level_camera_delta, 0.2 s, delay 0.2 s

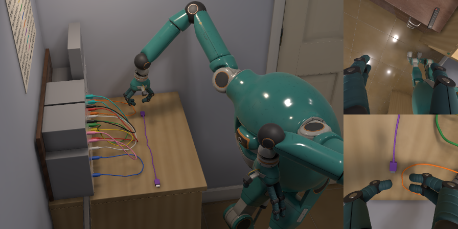R -165 1237 1823, -14 98 12, -93 -8 -35, 32, tips 0 -25 129, 12 24 131, -12 24 130. L 257 1043 1027, 0 100 0, -53 0 85, 126, tips 0 75 145, 12 -74 147, -12 -74 147. Base. Camera 1305, -1 58 81, 100 1 0

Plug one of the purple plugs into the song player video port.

R521522496501518498499t500500500i500500500m500500500 L500500500 B500500500
